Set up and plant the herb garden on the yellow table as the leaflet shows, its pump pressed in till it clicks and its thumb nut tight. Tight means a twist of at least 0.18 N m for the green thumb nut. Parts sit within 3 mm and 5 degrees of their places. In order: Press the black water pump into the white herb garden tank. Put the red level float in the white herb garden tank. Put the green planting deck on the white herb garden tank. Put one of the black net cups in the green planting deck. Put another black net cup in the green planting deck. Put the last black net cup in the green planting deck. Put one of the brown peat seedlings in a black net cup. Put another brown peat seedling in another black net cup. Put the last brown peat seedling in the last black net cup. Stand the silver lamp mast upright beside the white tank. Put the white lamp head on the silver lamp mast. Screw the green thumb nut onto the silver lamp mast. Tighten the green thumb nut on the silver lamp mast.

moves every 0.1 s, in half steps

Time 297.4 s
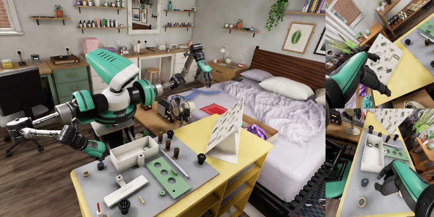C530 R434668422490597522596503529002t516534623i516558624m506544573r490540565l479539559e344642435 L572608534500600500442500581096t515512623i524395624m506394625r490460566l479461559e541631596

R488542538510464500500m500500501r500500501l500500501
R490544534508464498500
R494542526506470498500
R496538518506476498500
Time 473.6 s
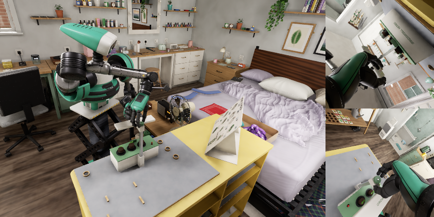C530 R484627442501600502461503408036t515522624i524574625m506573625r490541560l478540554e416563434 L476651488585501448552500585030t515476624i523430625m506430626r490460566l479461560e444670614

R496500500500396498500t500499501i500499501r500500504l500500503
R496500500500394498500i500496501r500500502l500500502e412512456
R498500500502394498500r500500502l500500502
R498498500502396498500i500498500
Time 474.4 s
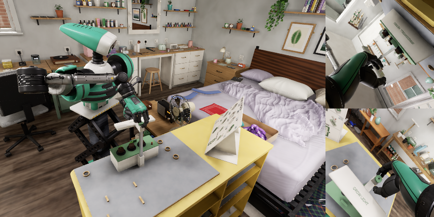C530 R483627441502600502579500438036t514521625i524572626m506573625r490540566l479540559e384574419 L476651487585501448552500585030t515476624i523430625m506430626r490460566l479461560e444670614

R500500498502478498500
hold
hold
hold
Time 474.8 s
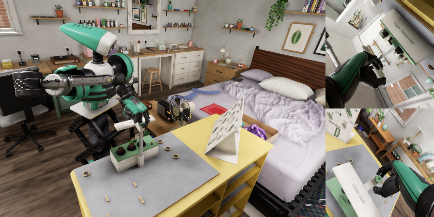C530 R483627441502600502586499450036t514521625i524572626m506573625r490540566l479540559e382576418 L476651487585501448552500585030t515476624i523430625m506430626r490460566l479461560e444670614

hold
hold
R500500500
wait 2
R502500502496500502500
R502500502492500502500t501504500i500496500m500497500
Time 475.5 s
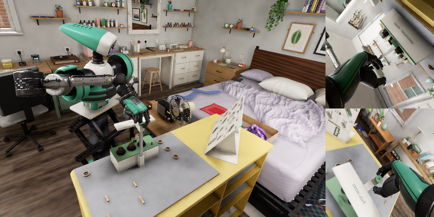C530 R483627441502600501586499450036t514521625i524572626m506573625r490540566l479540559e382576418 L476651487585501448552500585030t515476624i523430625m506430626r490460566l479461560e444670614

R504498498t501506500i500494500m500495500
R506498496498502500500i500494500m500495500
R506498496500504500500t500505500i500494500m500495500
R502498498500504500500t500505500i500494500m500495500
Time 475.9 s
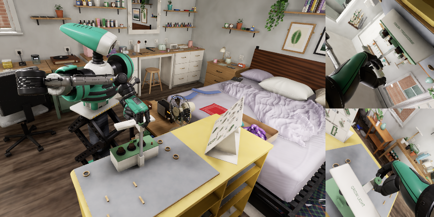C530 R485627440501600499586498449024t515527625i524566626m506567625r490540566l479540559e384575419 L476651487585501448552500585030t515476624i523430625m506430626r490460566l479461560e444670614

R500498500500504500500t500505500i500494500m500495500
Rt500500499i500499500m500495500
R500500500500502500500i500499499m500495500
R500500500500504500500t500500499m500495500
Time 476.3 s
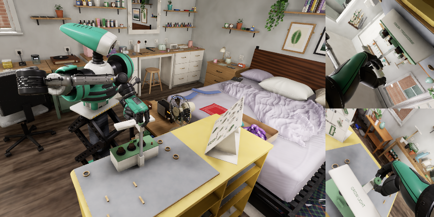C530 R485627440501600499585498447020t515527625i524564626m506562626r490540566l479540559e384575419 L476651487585501448552500585030t515476624i523430625m506430626r490460566l479461560e444670614

Rt500506499i499495499m500498499
Rt501517496i499491498m500495497r500501498l500500499
Rt502519495i499490497m500494496r500500497l501500497
Rt502520494i498489497m500492496
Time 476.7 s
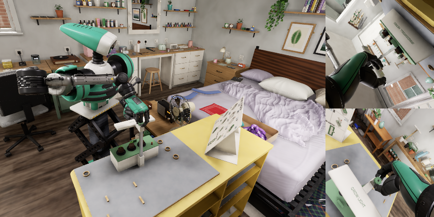C530 R485627440501600499584498445017t515529624i524562626m506560625r490540564l479540558e385575419 L476651487585501448552500585030t515476624i523430625m506430626r490460566l479461560e444670614

R500500500500502500500t502521493i498488496r500500497
R500498500500514500500m500492496r500500497l500500498
R498498500500530500500t503522493m499491496l500500498e520476512
R498500500500546500500i497487496r500500497l500500498
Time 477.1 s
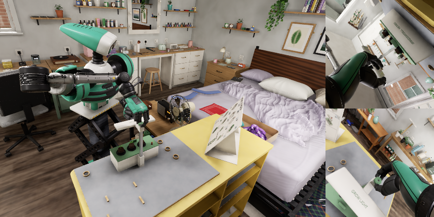C530 R484627440501600499577498437016t514530624i525562626m506560625r490540561l479540555e387572420 L476651487585501448552500585030t515476624i523430625m506430626r490460566l479461560e444670614

R498498502500560500500l500501498
R500498502498562500500t506524491m500489495r500501497l500501498
R500498500498560500500t507526490i497486495m500488495l500501498e554468528
R500498502500558500500t508528489i497485494m500487494r500501498l500501498
